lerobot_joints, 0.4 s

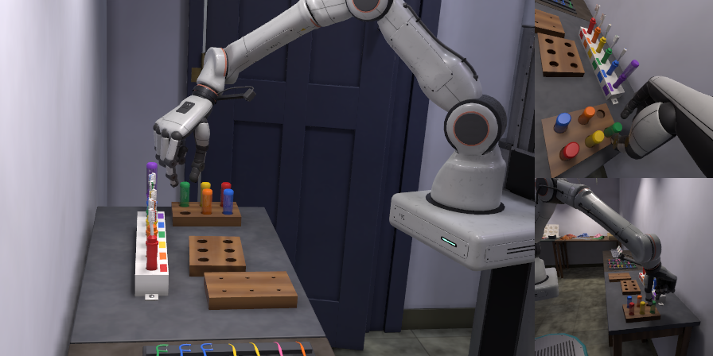R joints 50 39 83 28 64 -117, 573 -407 96, 0 0 -100, 92 39 1, 23, tips 22 35 176, 21 97 178, 9 61 105, -14 57 94, -30 56 85. Torso joints 488. Base. Camera 1148 1167 588, -43 -86 -28, -90 44 6
{"j1.pos": 50.4, "j2.pos": 39.5, "j3.pos": 83.3, "j4.pos": 27.9, "j5.pos": 64.3, "j6.pos": -117.0, "grip.pos": 17, "thumb_x.pos": 21.7, "thumb_y.pos": 35.2, "thumb_z.pos": 176.0, "index_x.pos": 21.3, "index_y.pos": 96.9, "index_z.pos": 178.0, "middle_x.pos": 9.3, "middle_y.pos": 61.4, "middle_z.pos": 105.2, "ring_x.pos": -14.0, "ring_y.pos": 57.0, "ring_z.pos": 94.0, "little_x.pos": -29.9, "little_y.pos": 55.6, "little_z.pos": 84.6, "t1.pos": 487.5, "forward.pos": 0.0, "left.pos": 0.0, "turn_left.pos": 0.0}

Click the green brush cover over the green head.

{"j1.pos": 50.4, "j2.pos": 41.2, "j3.pos": 83.9, "j4.pos": 29.8, "j5.pos": 62.3, "j6.pos": -118.5, "grip.pos": 11, "thumb_x.pos": 21.3, "thumb_y.pos": 40.6, "thumb_z.pos": 176.6, "index_x.pos": 21.4, "index_y.pos": 89.8, "index_z.pos": 178.0, "middle_x.pos": 9.2, "middle_y.pos": 61.5, "middle_z.pos": 105.4, "ring_x.pos": -14.1, "ring_y.pos": 57.5, "ring_z.pos": 94.3, "little_x.pos": -29.5, "little_y.pos": 55.5, "little_z.pos": 84.6, "t1.pos": 487.6, "forward.pos": -0.2, "left.pos": -0.2, "turn_left.pos": 0.0}
